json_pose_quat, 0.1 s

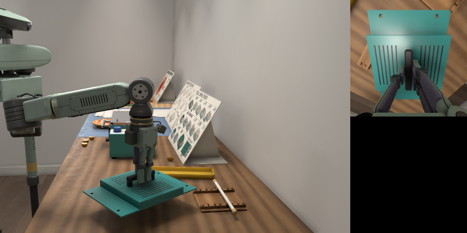R 806 -172 113, -1 1 -100, 89 -45 -1, 15. Base. Camera 1209 -1003 473, -34 92 -20, 94 35 2
{"arm": {"position": [0.806, -0.172, 0.113], "rotation": [0.004, -0.852, -0.524, 0.001], "gripper": 0.015}, "base": [0.000, 0.000, 0.000]}

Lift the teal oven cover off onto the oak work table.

{"arm": {"position": [0.828, -0.210, 0.086], "rotation": [-0.002, -0.867, -0.498, -0.002], "gripper": 0.007}}
